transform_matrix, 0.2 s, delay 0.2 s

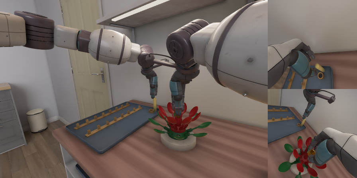R 784 54 134, 1 0 -100, 90 43 1, 17, tips 22 38 153, 34 76 154, 9 75 154. L 963 294 112, 0 0 -100, -86 -52 0, 37, tips 21 -29 153, 34 -87 154, 9 -87 154. Base. Camera 348 -147 323, 70 68 -23, 68 -73 -7
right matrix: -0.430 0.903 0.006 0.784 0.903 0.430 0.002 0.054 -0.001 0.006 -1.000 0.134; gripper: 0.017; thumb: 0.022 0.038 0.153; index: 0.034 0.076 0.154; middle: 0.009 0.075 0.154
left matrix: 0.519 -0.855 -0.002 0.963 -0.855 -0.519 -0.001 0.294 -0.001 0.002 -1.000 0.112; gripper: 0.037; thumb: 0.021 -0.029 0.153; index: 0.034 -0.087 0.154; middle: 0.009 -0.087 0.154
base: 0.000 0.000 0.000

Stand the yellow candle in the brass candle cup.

right matrix: -0.430 0.903 0.000 0.784 0.903 0.430 -0.001 0.054 -0.001 0.000 -1.000 0.125; thumb: 0.022 0.037 0.153; index: 0.034 0.077 0.154; middle: 0.009 0.076 0.154
left matrix: 0.519 -0.855 -0.001 0.964 -0.855 -0.519 -0.001 0.286 0.000 0.002 -1.000 0.091; gripper: 0.026; thumb: 0.021 -0.036 0.153; index: 0.034 -0.083 0.154; middle: 0.009 -0.082 0.154
